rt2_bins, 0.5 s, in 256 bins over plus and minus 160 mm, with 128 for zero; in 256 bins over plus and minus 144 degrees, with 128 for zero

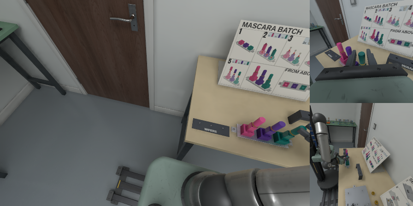R 323 -281 985, 75 63 -18, 65 -76 0, 31. Base. Camera -1 169 1458, 51 14 -85, 27 -96 0

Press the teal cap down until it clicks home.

0 127 128 136 128 128 128 182 128 128 128
